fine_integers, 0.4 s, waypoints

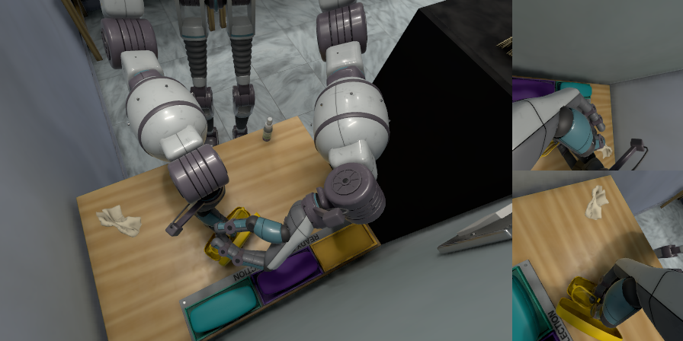R 747 -16 60, 42 51 -75, -55 -51 -66, 0, tips 22 46 153, 34 66 154, 9 66 154. L 793 -22 216, -32 -93 -17, -70 11 71, 5, tips 22 -45 153, 34 -70 154, 9 -70 154. Base. Camera 908 -6 743, -42 10 -90, 11 99 6
74676,-1614,6006,-22485,9331,-2724,0,2171,4617,15257,3386,6611,15430,927,6634,15373,79271,-2230,21554,14952,-9143,3197,485,2154,-4508,15333,3354,-7026,15450,932,-7041,15426,0,0,0

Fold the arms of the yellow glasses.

74118,-2143,6097,-22492,9336,-2716,423,2170,4336,15198,3390,6987,15432,923,7089,15373,79266,-2232,21547,14952,-9143,3197,497,2139,-4453,15325,3353,-7030,15449,930,-6984,15424,-8,9,3
